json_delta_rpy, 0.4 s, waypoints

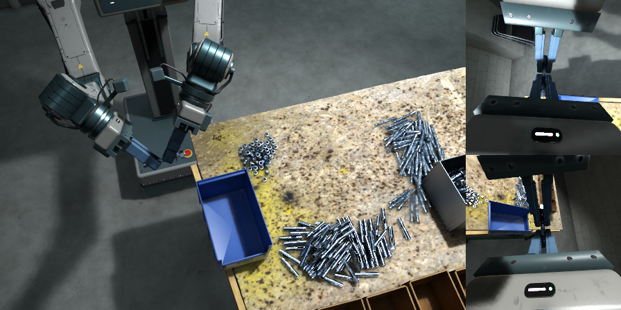R 788 -62 1278, 53 62 -59, 77 -5 64, 8. L 785 -28 1285, 50 -58 -64, -77 5 -64, 8. Camera 1210 -16 1999, -48 14 -87, 27 96 0

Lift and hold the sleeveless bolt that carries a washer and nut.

{"right": {"position": {"x": -0.7, "y": 0.1, "z": -0.3}, "rotation": {"roll": -0.1, "pitch": -0.2, "yaw": 0.2}, "grip": 0.00}, "left": {"position": {"x": 0.1, "y": -0.1, "z": 0.3}, "rotation": {"roll": 0.0, "pitch": -0.2, "yaw": 0.1}, "grip": 0.31}}
